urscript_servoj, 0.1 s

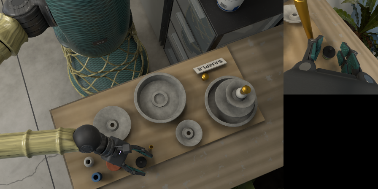R joints 104 49 78 126 62 41 47, 701 1 863, 53 58 -62, 74 -67 0, 55. Torso joints 427. Camera 707 4 1800, -25 8 -97, 33 94 0
servoj([1.8216, 0.8474, 1.3561, 2.2036, 1.0825, 0.7112, 0.8119])
rq_move(131)
set_torso([0.427])

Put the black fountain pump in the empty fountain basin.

servoj([1.8026, 0.8457, 1.3645, 2.2003, 1.0689, 0.7136, 0.8120])
set_torso([0.426])
